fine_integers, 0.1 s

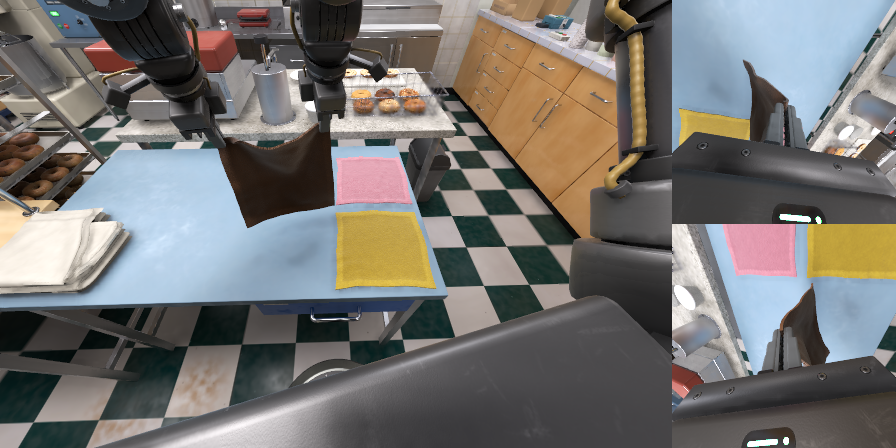R 578 -108 1180, 37 -1 -93, -93 3 -37, 3. L 579 108 1176, 37 -1 -93, 93 -3 37, 4. Base. Head -14 52. Camera 124 -19 1422, 60 -15 -78, -25 -97 0
57832,-10815,117955,-19817,20456,-3921,269,57909,10792,117569,20387,19830,3870,402,0,0,0,-2504,9019

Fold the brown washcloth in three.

57829,-10910,117937,-19832,20432,-3921,8,57916,10723,117543,20360,19858,3875,0,0,0,676,-2498,9017
